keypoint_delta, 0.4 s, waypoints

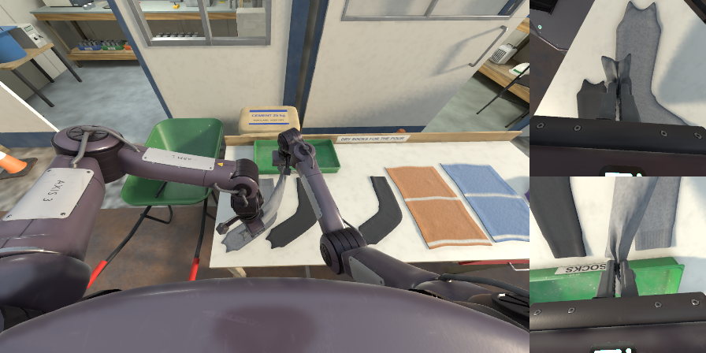R 85 618 473, 0 99 14, -100 0 -1, 6. L -49 620 216, 0 100 0, -54 0 84, 4. Base. Head 0 54. Camera 1571, 0 82 58, 100 0 0

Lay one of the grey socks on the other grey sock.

R444567485502494526493494525 L448564489496499505502499498 B500500500
